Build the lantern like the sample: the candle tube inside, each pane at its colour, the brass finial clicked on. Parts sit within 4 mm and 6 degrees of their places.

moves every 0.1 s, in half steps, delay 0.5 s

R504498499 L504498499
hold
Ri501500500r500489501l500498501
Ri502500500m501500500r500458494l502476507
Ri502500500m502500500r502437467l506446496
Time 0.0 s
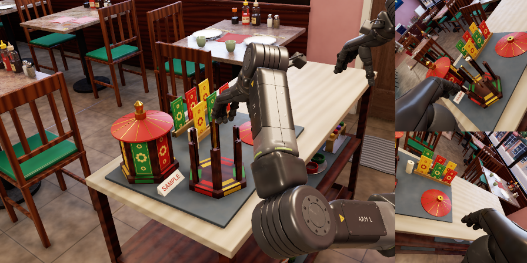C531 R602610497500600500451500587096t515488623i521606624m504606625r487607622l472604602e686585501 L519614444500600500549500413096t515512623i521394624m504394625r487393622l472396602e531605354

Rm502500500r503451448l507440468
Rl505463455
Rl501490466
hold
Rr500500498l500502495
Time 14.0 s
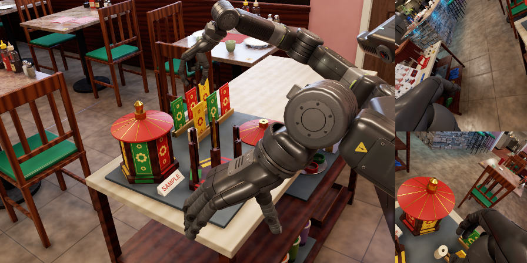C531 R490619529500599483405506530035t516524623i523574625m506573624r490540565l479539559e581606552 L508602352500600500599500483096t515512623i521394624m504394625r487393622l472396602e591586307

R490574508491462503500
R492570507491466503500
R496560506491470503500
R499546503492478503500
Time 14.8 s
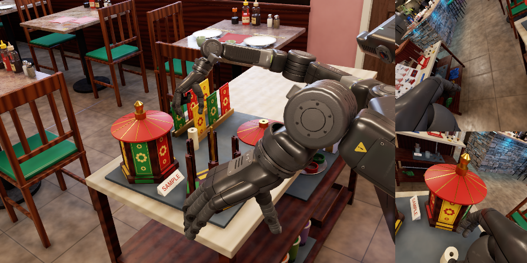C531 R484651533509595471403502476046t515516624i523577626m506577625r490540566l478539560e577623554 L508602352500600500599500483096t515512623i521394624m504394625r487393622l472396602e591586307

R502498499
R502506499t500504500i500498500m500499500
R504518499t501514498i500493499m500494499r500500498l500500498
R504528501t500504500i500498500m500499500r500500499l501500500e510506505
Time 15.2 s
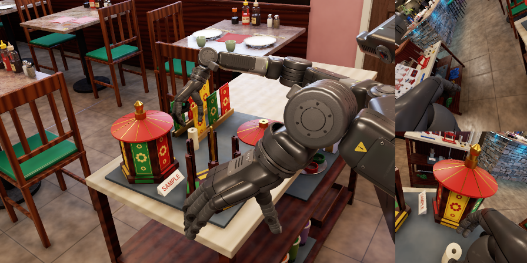C531 R483657533512594469406500465046t515516624i523577626m506577625r490540566l478539560e575627552 L508602352500600500599500483096t515512623i521394624m504394625r487393622l472396602e591586307

R504532501t500497500m500500501r500500501
R503530501m500501501r500500501l500500501
R502532499
R500524500
hold
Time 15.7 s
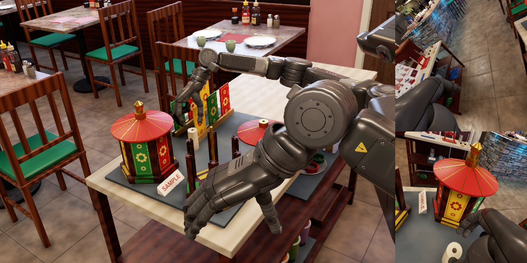C531 R483658533512594469406500465038t515521624i523574625m506575625r490540566l478539559e575628553 L508602352500600500599500483096t515512623i521394624m504394625r487393622l472396602e591586307

R502500499
hold
hold
Rt500503501i500497500m500497500
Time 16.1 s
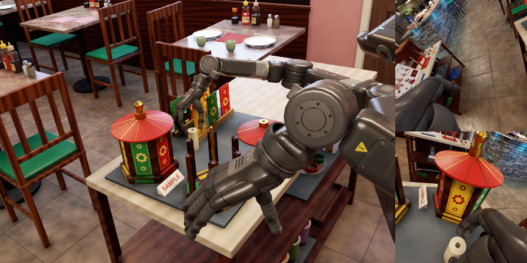C531 R484665533512594469406500465041t515519624i523574626m506575625r490540566l479539560e576630553 L508602352500600500599500483096t515512623i521394624m504394625r487393622l472396602e591586307

R502496499t500505501i500494500m500495500
Rt500505500m500495500
Rt500506500i500494500m500495500
Rt500506500i500494500m500495500
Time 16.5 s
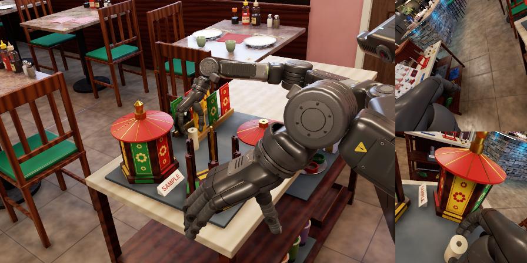C531 R483667533512594469406500465041t515519624i523574626m506575625r490540566l478539560e576631553 L508602352500600500599500483096t515512623i521394624m504394625r487393622l472396602e591586307

Rt500500499i500499500m500495500
Rt500505499i500497499m500498499
R503494501t501514497i499493498m500495498r500500498l501500498
R502476499t502522494i499490497m500493496r500500497
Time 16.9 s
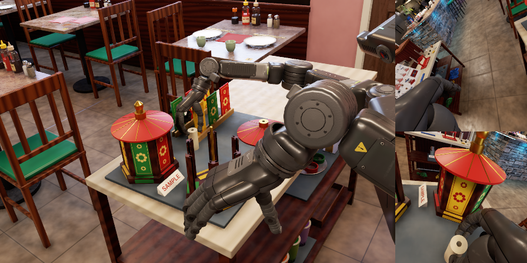C531 R483666533512594469406500465031t515523625i523569626m506570625r490540566l478539560e576631553 L508602352500600500599500483096t515512623i521394624m504394625r487393622l472396602e591586307

R502454499t502520494r500500497l501500497
R503436495501502502500t502520494i499489497m500491497r500500497
R504426488503506501500r500500497l501500497
R512416468502516499500r500500497
